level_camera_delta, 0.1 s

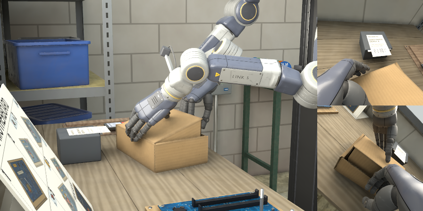R 114 288 1171, 0 100 0, -88 0 -47, 14, tips 15 32 124, 21 61 125, 4 61 125, -13 63 122, -27 64 110. L -29 264 1106, -2 71 71, 91 -28 31, 96, tips 18 8 123, 21 -106 124, 4 -106 125, -12 -107 122, -28 -104 102. Base. Camera 1186, 0 19 98, 100 1 0

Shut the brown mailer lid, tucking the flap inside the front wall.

R501498500500500500502t500500500i500500500m500504501r500500500l500500500 L502505503498500504500t495499500i500500500m500500500r500500500l500500500 B500500500
